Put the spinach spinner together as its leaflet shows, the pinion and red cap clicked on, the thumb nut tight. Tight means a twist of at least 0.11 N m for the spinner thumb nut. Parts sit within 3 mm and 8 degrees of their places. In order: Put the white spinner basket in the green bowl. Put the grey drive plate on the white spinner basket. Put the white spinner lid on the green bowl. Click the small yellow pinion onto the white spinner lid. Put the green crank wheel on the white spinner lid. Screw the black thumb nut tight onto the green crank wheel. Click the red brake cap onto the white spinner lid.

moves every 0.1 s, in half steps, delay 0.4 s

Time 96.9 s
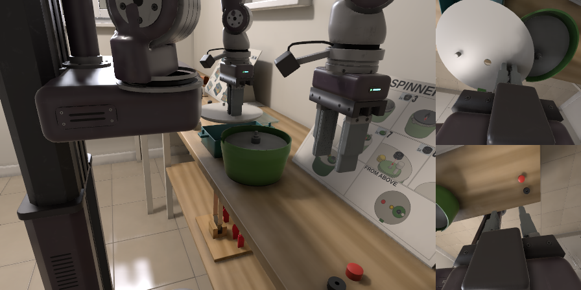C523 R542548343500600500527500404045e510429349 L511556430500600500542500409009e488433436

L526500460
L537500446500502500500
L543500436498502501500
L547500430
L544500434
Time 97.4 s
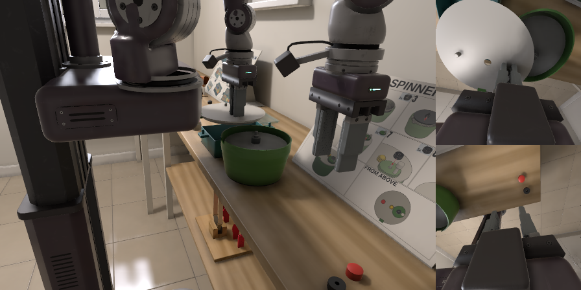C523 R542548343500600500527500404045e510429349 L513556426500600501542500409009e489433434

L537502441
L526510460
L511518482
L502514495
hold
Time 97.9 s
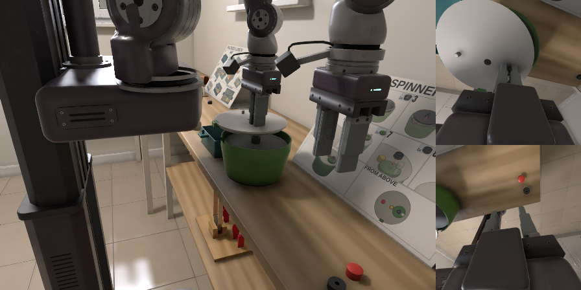C523 R542548343500600500527500404045e510429349 L525557409500600501541501409009e494438425

hold
hold
L496504502
L496510502
L498514501
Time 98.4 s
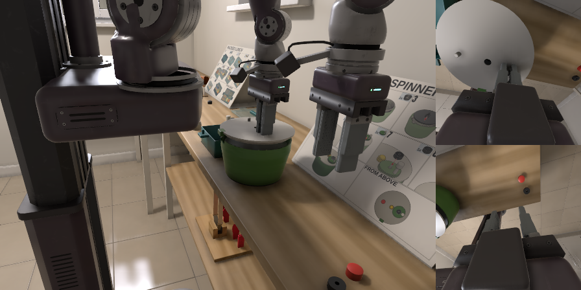C523 R542548343500600500527500404045e510429350 L527560405500600500541500409009e497442421

L499516503
L497514503
L496512502
L498506501
hold
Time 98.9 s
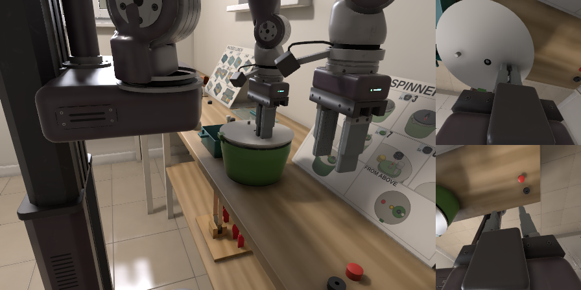C523 R542548343500600500527500404045e510429349 L527563405500600500541500409009e498443421

hold
hold
L496500502500500500515
hold
hold
hold
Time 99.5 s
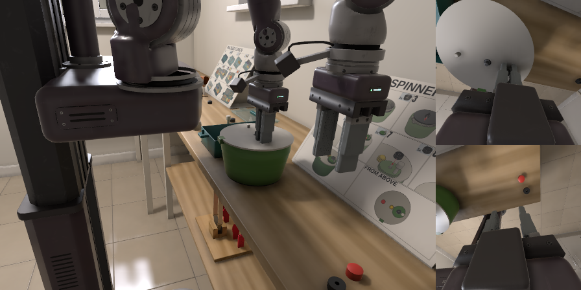C523 R542548343500600500527500404045e510429349 L527565405500600500541500409009e499446420

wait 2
L500484504
L503470512500502500536
L509454524
L516448541500504500500
L531460567500504500500
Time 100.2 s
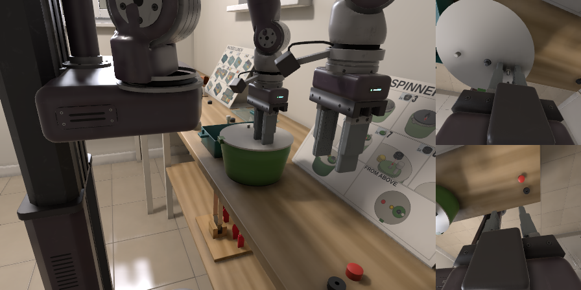C523 R542548343500600500527500404045e510429349 L527565405500600500541500409024e499446420

L543480590500504500500
L550502600502504499500
L551518602502506499500
L553530601502506499500
L553536597502504499500
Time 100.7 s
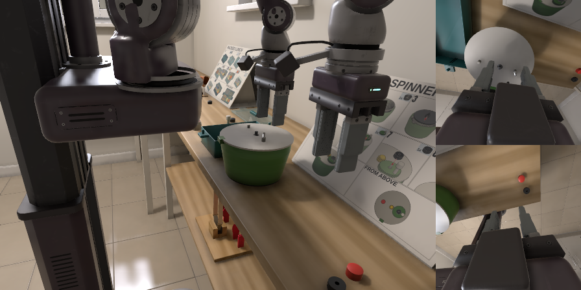C523 R542548343500600500527500404045e510429350 L533555416500600499539500408060e497439428

L554542594502504499500
L559546590502506499500
L563552577504506498500
L568558563503506497500
L566558543
